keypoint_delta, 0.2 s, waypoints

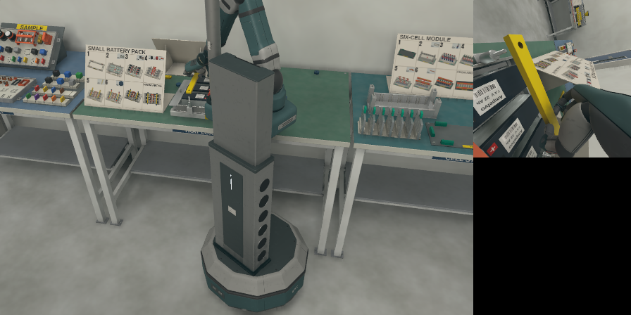R -206 947 1805, 11 84 53, -99 2 17, 10, tips 17 30 106, 18 64 107, 6 45 63. Base. Camera 1947, -1 63 78, 100 1 0

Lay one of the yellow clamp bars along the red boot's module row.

R499512498490497506509497502t500507497i501493496m500500500 B500500500
